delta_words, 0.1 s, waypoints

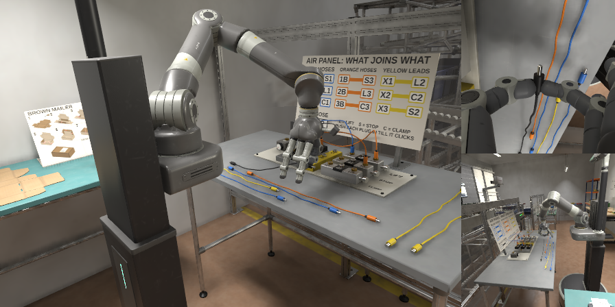R 224 428 1048, -3 100 0, -69 -2 -73, 5, tips 0 -15 157, 30 99 175, 0 13 159, -30 98 175. Base. Camera 521, -3 32 95, 100 8 0

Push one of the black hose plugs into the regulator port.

R up 51 away 10 tipnear 1 ccw 1 tipright 1 close 5t500517489i500500500m500472480r500497501 B500500500
